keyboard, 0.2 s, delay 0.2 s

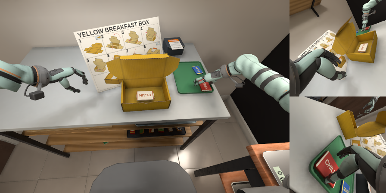R 331 519 462, -2 94 34, -100 0 -5, 72, tips 13 -4 105, 17 81 106, 3 81 106. L -244 365 310, 27 96 8, -49 22 -84, 28, tips 13 -19 105, 18 -60 105, 3 -60 105. Base. Camera 1404, 0 81 58, 100 -1 0

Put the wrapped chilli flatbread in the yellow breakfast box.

R> a5 s1 x2 thumb -1 1 0 L> x1
